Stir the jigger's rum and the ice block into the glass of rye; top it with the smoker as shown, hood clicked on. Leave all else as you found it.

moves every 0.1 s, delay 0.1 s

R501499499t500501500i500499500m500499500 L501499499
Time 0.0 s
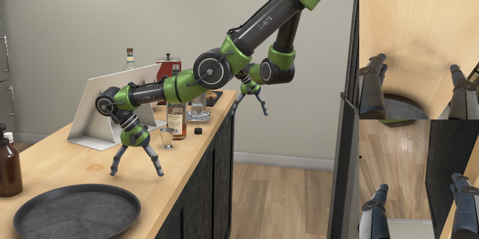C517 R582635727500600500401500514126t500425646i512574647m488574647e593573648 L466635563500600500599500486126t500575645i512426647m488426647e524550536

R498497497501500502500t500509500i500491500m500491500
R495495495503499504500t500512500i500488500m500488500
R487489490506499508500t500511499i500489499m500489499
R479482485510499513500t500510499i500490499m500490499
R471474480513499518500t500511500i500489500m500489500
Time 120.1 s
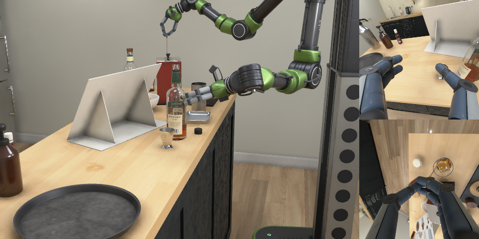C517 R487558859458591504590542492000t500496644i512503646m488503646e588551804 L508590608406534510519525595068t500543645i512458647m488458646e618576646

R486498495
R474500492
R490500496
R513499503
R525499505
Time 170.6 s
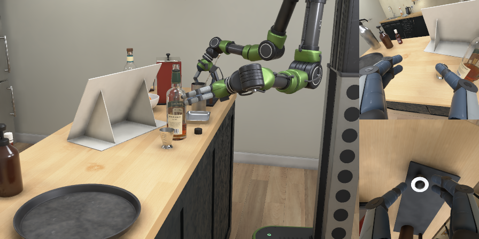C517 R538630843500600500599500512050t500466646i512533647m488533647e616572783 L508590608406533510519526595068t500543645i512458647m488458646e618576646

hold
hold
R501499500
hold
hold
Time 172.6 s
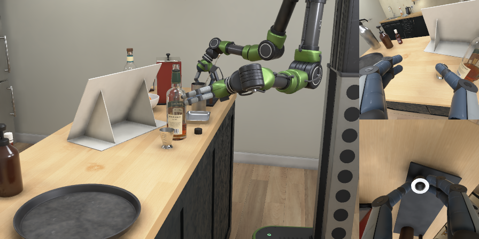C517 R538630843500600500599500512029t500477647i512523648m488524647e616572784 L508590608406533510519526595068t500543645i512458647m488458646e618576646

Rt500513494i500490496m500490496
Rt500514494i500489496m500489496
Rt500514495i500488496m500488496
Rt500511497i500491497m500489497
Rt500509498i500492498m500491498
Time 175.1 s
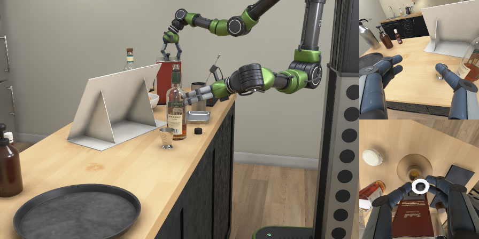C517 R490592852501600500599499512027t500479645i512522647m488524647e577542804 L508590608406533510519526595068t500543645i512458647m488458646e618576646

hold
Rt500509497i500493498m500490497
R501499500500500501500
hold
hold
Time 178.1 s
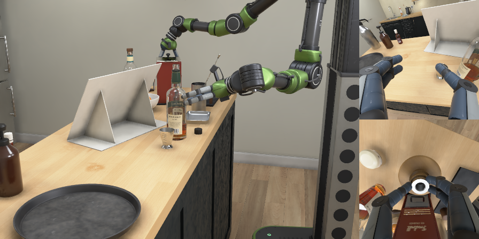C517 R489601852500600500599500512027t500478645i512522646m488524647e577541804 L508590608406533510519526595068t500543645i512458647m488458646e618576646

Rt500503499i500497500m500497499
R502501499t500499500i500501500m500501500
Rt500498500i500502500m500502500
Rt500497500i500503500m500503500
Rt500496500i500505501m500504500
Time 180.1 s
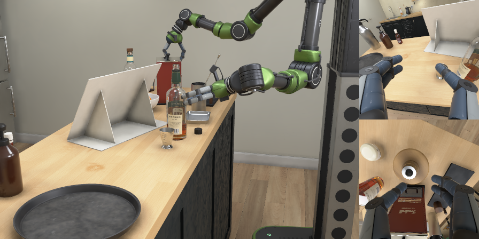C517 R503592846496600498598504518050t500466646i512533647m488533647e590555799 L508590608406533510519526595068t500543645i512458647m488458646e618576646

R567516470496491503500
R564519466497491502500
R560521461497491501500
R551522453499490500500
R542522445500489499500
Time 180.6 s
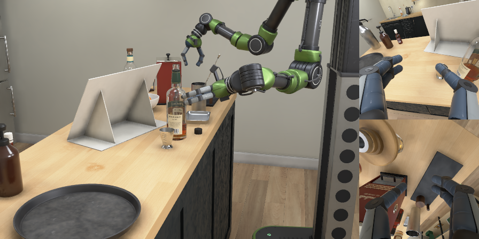C517 R527599832494600494595508529050t500466646i512533647m488533647e610569786 L508590608406533510519526595068t500543645i512458647m488458646e618576646

R531522437501488498500
R524521433502488498500
R519520431503488498500
R516519430503487498500
R515519430503487498500
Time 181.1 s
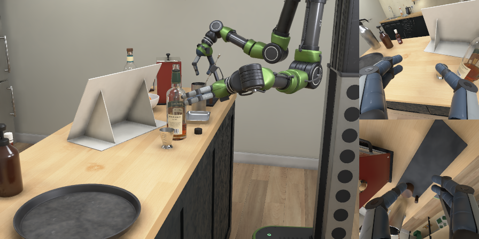C517 R536607806497600497590504544050t500466646i512533647m488533647e624575771 L508590608406533510519526595068t500543645i512458647m488458646e618576646

R514518430502487498500
R514517434502488498500
R512515441502490499500
R510512454502492499500
R507509468501494500500
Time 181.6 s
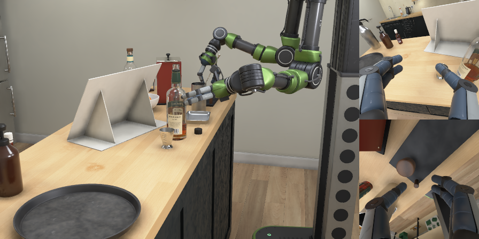C517 R540614782500600500582500558050t500466646i512533647m488533647e634576763 L508590608406533510519525595068t500543645i512458647m488458646e618576646

R505505482
hold
hold
hold
hold
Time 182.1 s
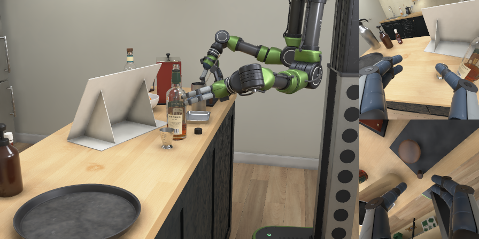C517 R541615777500600500580500560050t500466646i512533647m488533647e636576762 L508590608406533510519525595068t500543645i512458647m488458646e618576646

hold
hold
R501500500
hold
hold
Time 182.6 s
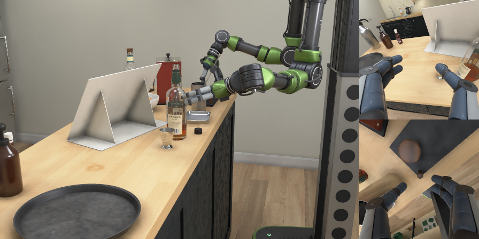C517 R541615777500600500580500560050t500466646i512533647m488533647e636576762 L508590608406533510519525595068t500543645i512458647m488458646e618576646

R501506501t500505500i500492500m500494500
R501512501i500490500
R501520501t500505500i500495500m500494500
R501523500t500506500i500495500m500494500
R501524500t500506500
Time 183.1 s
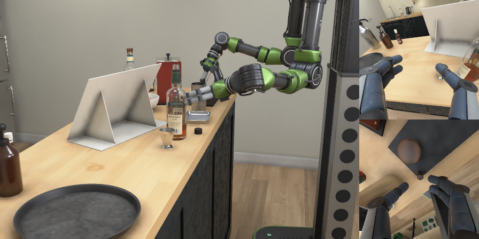C517 R541619777500600500580500560038t500471646i512526647m488527647e637576762 L508590608406533510519525595068t500543645i512458647m488458646e618576646

R502523500t500504499i500497499m500497499
R501521500t500502500i500499500
R501518501500500500500m500499500
R501512501
hold
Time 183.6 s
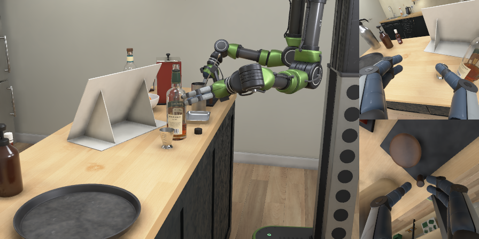C517 R541628777500600500580500560030t500476646i512523647m488523647e638576762 L508590608406533510519525595068t500543645i512458647m488458646e618576646

R501502500
hold
hold
hold
Rt500506500i500495500m500494500
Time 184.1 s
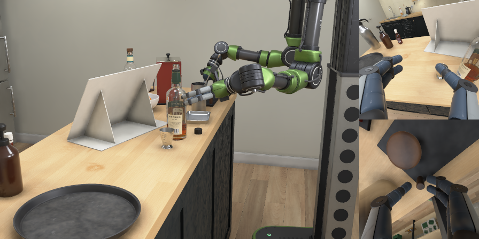C517 R541629777500600500580500560030t500476646i512523647m488523647e638576762 L508590608406533510519525595068t500543645i512458647m488458646e618576646

hold
Rt500506500i500495500m500494500
Rt500506500i500495500m500494500
Rt500506500i500495500m500494500
Rt500506500i500495500m500494500
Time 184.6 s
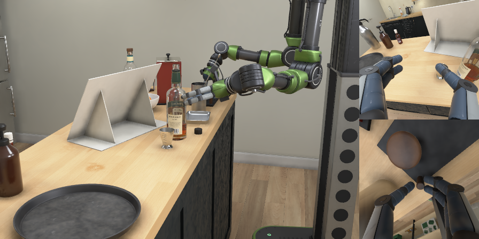C517 R541629777500600500580500560014t500484646i512517647m488515647e638576762 L508590608406533510519525595068t500543645i512458647m488458646e618576646

Rt500506500i500495500m500494500
Rt500501500i500499500m500498500
Rt500504498i500497499m500497498
Rt500507496i500495497m500494497
Rt500510496i500493497m500493497
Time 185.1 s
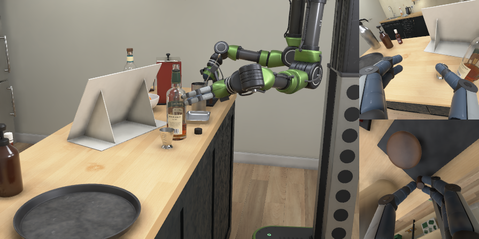C517 R541629777500600500580500560007t500488646i512514647m488511647e638576762 L508590608406533510519525595068t500543645i512458647m488458646e618576646

Rt500508496
hold
hold
R501493501t500507497
R501485501
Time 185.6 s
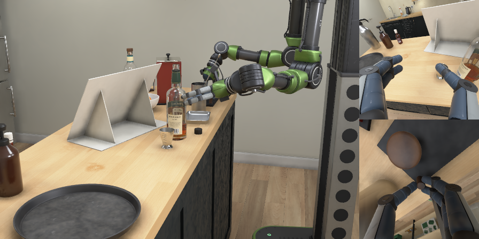C517 R541629777500600500580500560006t500489645i512514646m488511647e638576762 L508590608406533510519525595068t500543645i512458647m488458646e618576646

R501474502
R501464505500501502500
R501456515501503504500
R501452527502505507500
R498453541503508510500
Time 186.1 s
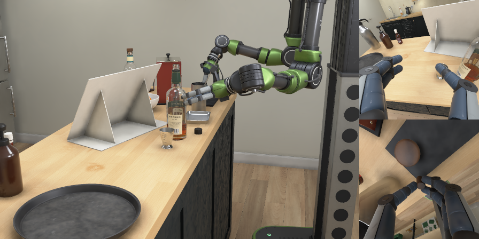C517 R541615781496600501581502558006t500489645i512514646m488511647e637576762 L508590608406533510519525595068t500543645i512458647m488458646e618576646

R495455551504509513500
R490459559504510514500
R485462563504511513500
R481466565503511511500
R477468566502511509500
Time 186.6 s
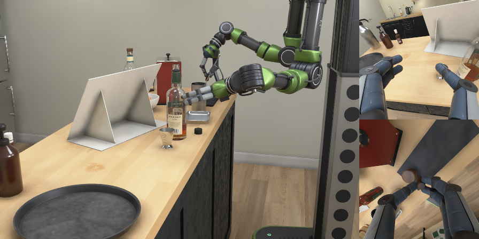C517 R536599803480598507587514547006t500489645i512514646m488511647e632576765 L508590608406533510519525595068t500543645i512458647m488458646e618576646

R474471566501511506500
R471474566499511503500
R466476564497511499500
R460479561496511496500
R452483555496511493500
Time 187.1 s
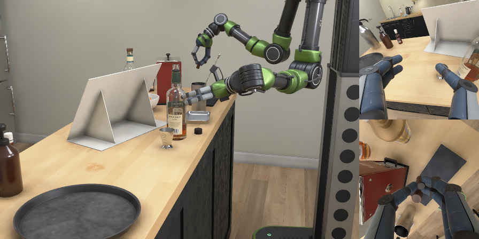C517 R524590828478597508592518534006t500489645i512514646m488511647e615572780 L508590608406533510519526595068t500543645i512458647m488458646e618576646

R444487549495511492500
R438491542495511490500
R434494537495510490500
R436497532496510490500
R441500528496509491500
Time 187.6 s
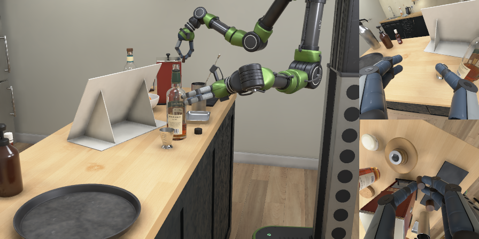C517 R504587844491600503597508521006t500489645i512514646m488511647e590556798 L508590608406533510519526595068t500543645i512458647m488458646e618576646

R454502520497507493500
R468502514498505495500t500506498i500492497
R483502506
hold
R498500500501501500500
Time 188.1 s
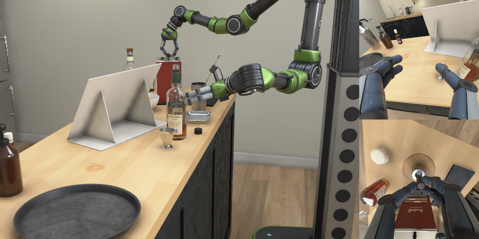C517 R489588852500600499599500513006t500488645i512513646m488510647e577541804 L508590608406533510519526595068t500543645i512458647m488458646e618576646

R500499499
hold
hold
hold
R501502499500500497500
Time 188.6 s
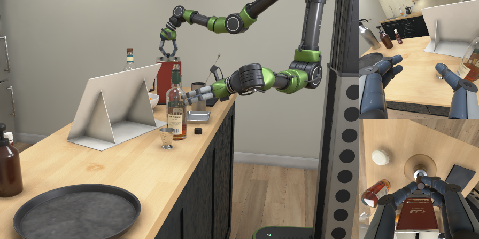C517 R488588851500600500599500512006t500488645i512513646m488510647e577541804 L508590608406533510519526595068t500543645i512458647m488458646e618576646

R500505499501500494500
R500510499
R500513499
R501515499
R501514499
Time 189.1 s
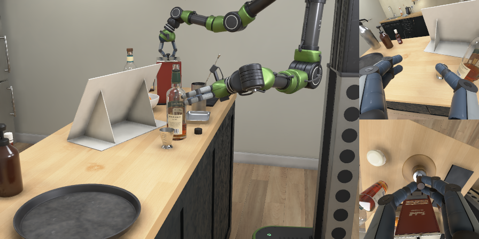C517 R488592851505600501599495512006t500488645i512513646m488510647e575539805 L508590608406533510519526595068t500543645i512458647m488458646e618576646

R502514500
R502514500
R502513499
R501511499
R501507499
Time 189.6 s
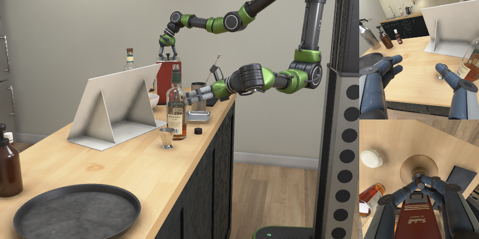C517 R488597851505600501599495512006t500488645i512513646m488510646e575539804 L508590608406533510519526595068t500543645i512458647m488458646e618576646

hold
hold
hold
Rt500505498i500494498m500496498
Rt500502499i500498499m500499499
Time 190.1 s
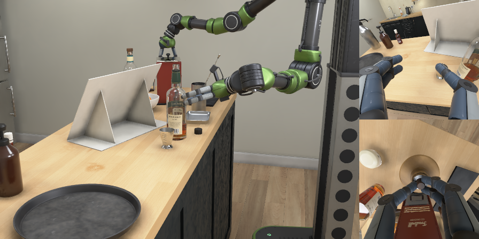C517 R488598851505600501599495512006t500488645i512513646m488510646e575539804 L508590608406533510519526595068t500543645i512458647m488458646e618576646

Rt500499500i500501500m500501500
Rt500498500i500502500m500502500
Rt500496500i500503500m500503500
Rt500495500i500504500m500504500
Rt500488501i500510500m500512500
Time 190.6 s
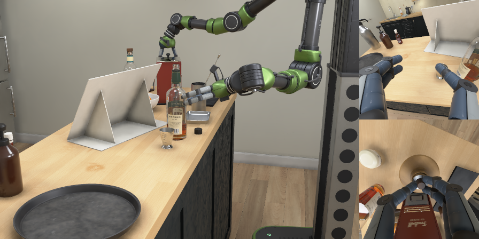C517 R488598851505600501599495512012t500486644i512517647m488514647e575539804 L508590608406533510519526595068t500543645i512458647m488458646e618576646

Rt500487501i500507500m500510500
Rt500493501i500503500m500507500
hold
Rt500501500
hold
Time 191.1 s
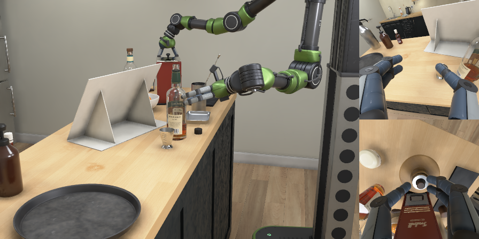C517 R488599851505600501599495512031t500475646i512523647m488523647e575539804 L508590608406533510519526595068t500543645i512458647m488458646e618576646

hold
hold
hold
R501498499
hold
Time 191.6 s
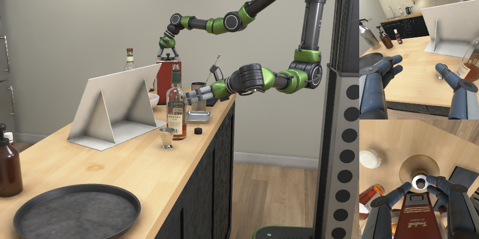C517 R488599851505600501599495512030t500476646i512523647m488523647e575539804 L508590608406533510519526595068t500543645i512458647m488458646e618576646

hold
R502492499t500492500i500509500m500508500
R502485499t500483500i500517500m500517500
R505473498499499500500t500484500i500517500m500516500
R512466495i500511500
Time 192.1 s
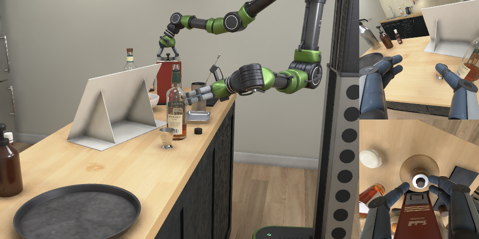C517 R488595851505600501599495512057t500462646i512536647m488536647e575539804 L508590608406533510519526595068t500543645i512458647m488458646e618576646

R529470489498498502500
R547482482497497503500
R561497478497497503500
R569507475497497503500
R570516474497497503500
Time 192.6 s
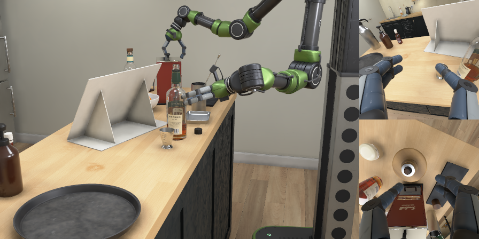C517 R504589845501600498599499515065t500458646i512541647m488541647e588554799 L508590608406533510519526595068t500543645i512458647m488458646e618576646

R570521472498496502500
R565525467498496502500
R560527461499495501500
R549528451499495501500
R538528443500494500500
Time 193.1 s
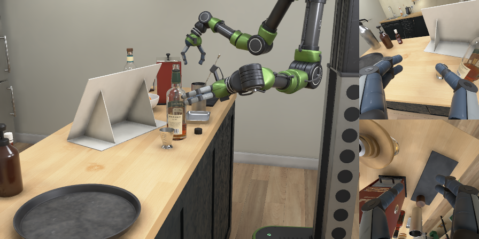C517 R526597834498600497598503520065t500458646i512541647m488541647e610569785 L508590608406533510519526595068t500543645i512458647m488458646e618576646

R524527436501493500500
R514526432501492499500
R505525430501492499500
R499524429501492499500
R493522433501492499500
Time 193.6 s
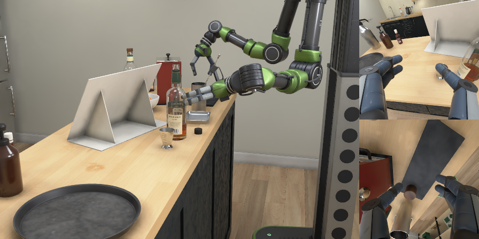C517 R533608806499600498595501530065t500458646i512541647m488541647e623575770 L508590608406533510519526595068t500543645i512458647m488458646e618576646

R489519439501493499500
R489515453501494499500
R490510467
R494506481
hold
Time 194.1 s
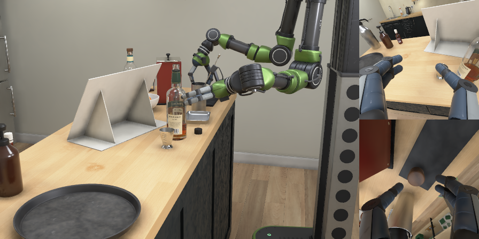C517 R529614788501600500593499537065t500458646i512541647m488541647e625575767 L508590608406533510519525595068t500543645i512458647m488458646e618576646

hold
hold
hold
hold
hold
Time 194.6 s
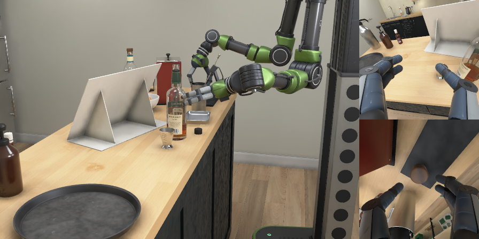C517 R528614787500600500593500537065t500458646i512541647m488541647e625576766 L508590608406533510519526595068t500543645i512458647m488458646e618576646

hold
hold
R501499501
hold
hold
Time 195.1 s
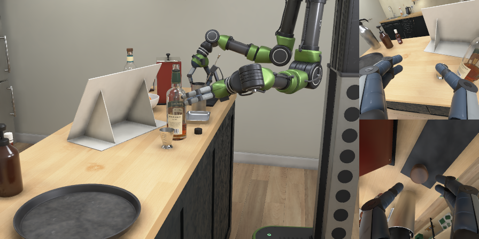C517 R528614787500600500593500537065t500458646i512541647m488541647e625576766 L508590608406533510519525595068t500543645i512458647m488458646e618576646

R501506501
R501513501
R501521501
R500525501
R500526501
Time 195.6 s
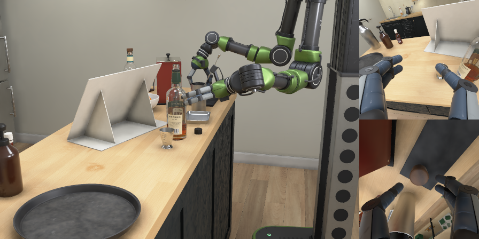C517 R528618787501600500593500537065t500458646i512541647m488541647e625576766 L508590608406533510519525595068t500543645i512458647m488458646e618576646

R501524501
R501522500
R502518500
R501512500
hold
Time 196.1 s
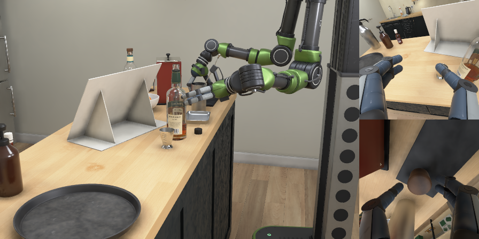C517 R528627788501600500593500537065t500458646i512541647m488541647e626576766 L508590608406533510519525595068t500543645i512458647m488458646e618576646

R501502500500500501500
hold
hold
hold
Rt500504500i500496500m500496500
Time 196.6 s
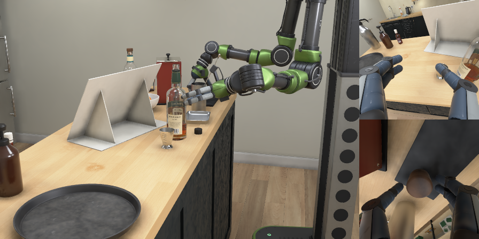C517 R528629787500600500593500537065t500458646i512541647m488541647e626576766 L508590608406533510519525595068t500543645i512458647m488458646e618576646

Rt500505500i500495500m500495500
Rt500505500i500495500m500495500
Rt500505500i500495500m500495500
Rt500505500i500495500m500495500
Rt500505500i500495500m500495500
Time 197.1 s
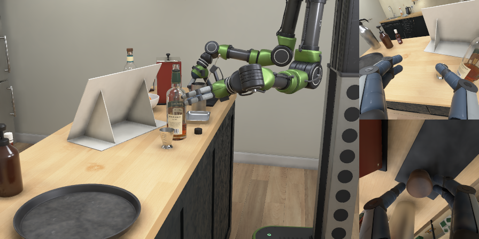C517 R528629787500600500593500537053t500465646i512535647m488535647e626576766 L508590608406533510519525595068t500543645i512458647m488458646e618576646

Rt500505500i500495500m500495500
Rt500501500i500495500m500495500
Rt500506499i500496499m500496499
Rt500516495i500489497m500489497
Rt500526491i500482495m500482495
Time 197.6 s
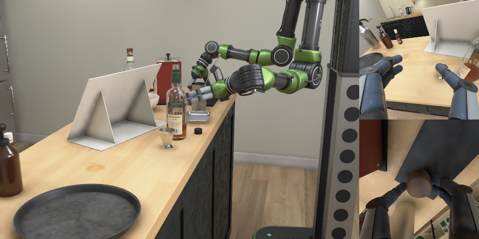C517 R528628787500600500593500537045t500468645i512531647m488531647e626576766 L508590608406533510519525595068t500543645i512458647m488458646e618576646

Rt500527490i500479494m500479494
Rt500526491i500478494m500478494
hold
hold
R501494500
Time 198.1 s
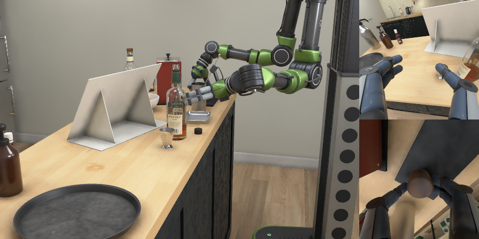C517 R528629787500600500593500537043t500470644i512531646m488531646e626576766 L508590608406533510519525595068t500543645i512458647m488458646e618576646

R501487501
R501476502
R502467506501500501500
R506463518502500502500
R509464532503500504500
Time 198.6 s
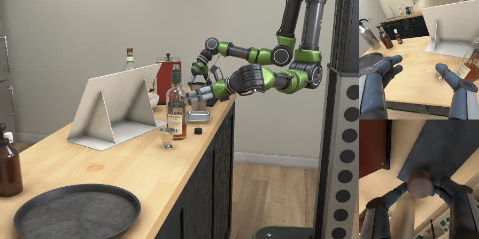C517 R528620789499600501593501537043t500470644i512531646m488531646e626576766 L508590608406533510519525595068t500543645i512458647m488458646e618576646

R512467547503501506500
R512469556504502507500
R510469562504503506500
R507468564505503505500
R502466564505504503500
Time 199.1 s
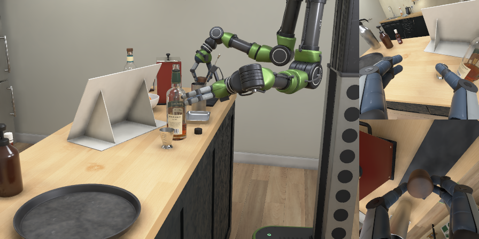C517 R532609807492600505593506536043t500470644i512531646m488531646e625575770 L508590608406533510519525595068t500543645i512458647m488458646e618576646

R496465564505505501500
R489464561504507499500
R480463558504508496500
R469464552503509494500
R457465544503509492500
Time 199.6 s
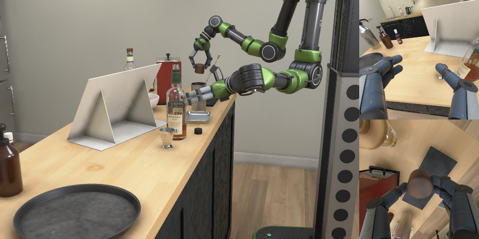C517 R527594833494599511596503527043t500470644i512531646m488531646e611571782 L508590608406533510519526595068t500543645i512458647m488458646e618576646

R448468536502509491500
R441470530501509491500
R438473525498508493500
R437476522496508496500
R440484519493506501500
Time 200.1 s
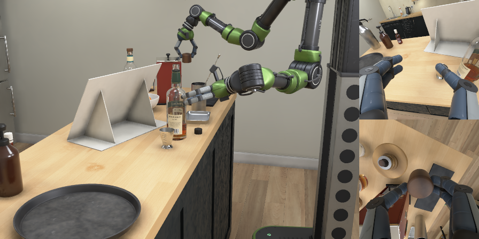C517 R505583846506599510598492516043t500470644i512531646m488531646e587554797 L508590608406533510519526595068t500543645i512458647m488458646e618576646

R447492518492504504500
R460499514492503506500
R473503510494502506500
R486503505496501505500
hold
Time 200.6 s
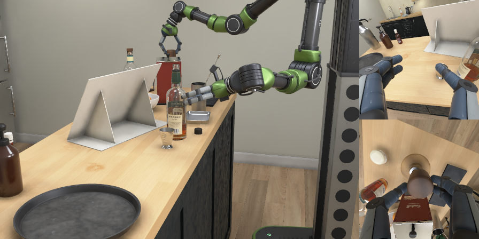C517 R490582851502600501599498512043t500470644i512531646m488531646e576540804 L508590608406533510519526595068t500543645i512458647m488458646e618576646

R499500500
hold
hold
hold
hold
